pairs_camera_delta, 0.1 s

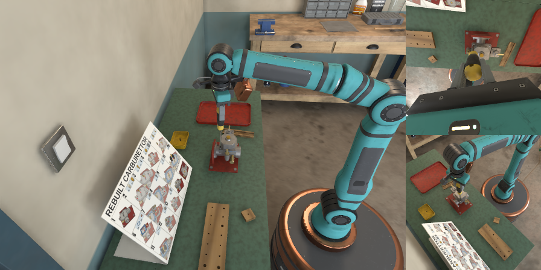R 69 -80 966, 5 75 67, -15 -65 74, 31. Camera 871, -4 -75 -66

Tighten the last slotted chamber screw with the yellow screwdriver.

position x=+0 y=-4 z=-3 rotation rx=-0.3 ry=-5.6 rz=-5.1 grip=-9
